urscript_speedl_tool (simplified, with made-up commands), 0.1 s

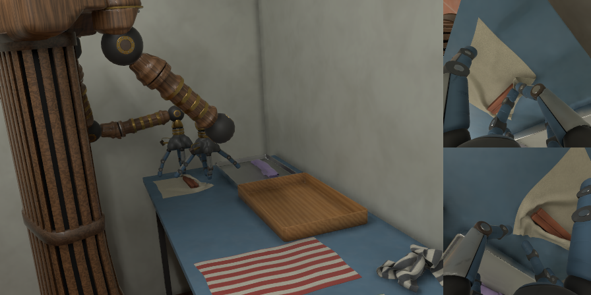R -117 661 1991, 0 100 0, -25 0 97, 34, tips 0 -27 179, 146 0 158, 0 26 178, -145 0 158. L -245 678 2129, 4 98 -17, -24 17 95, 0, tips 0 9 180, 116 0 177, 0 -9 180, -116 0 177. Base. Camera 725, -2 26 97, 100 8 0

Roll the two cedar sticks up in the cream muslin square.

right: speedl(in_tool([0.022, 0.028, 0.028, 0.00, 0.00, 0.00]), a=5)
right: rq_move(211)
right: set_thumb([0.000, 0.000, 0.000])
right: set_index([0.000, 0.000, 0.000])
right: set_middle([0.000, 0.000, 0.000])
right: set_ring([0.000, 0.000, 0.000])
left: speedl(in_tool([-0.015, -0.012, -0.016, 0.00, 0.00, 0.00]), a=5)
left: rq_move(255)
left: set_thumb([0.000, 0.000, 0.000])
left: set_index([0.000, 0.000, 0.000])
left: set_middle([0.000, 0.000, 0.000])
left: set_ring([0.000, 0.000, 0.000])
set_base([0.000, 0.000, 0.00])
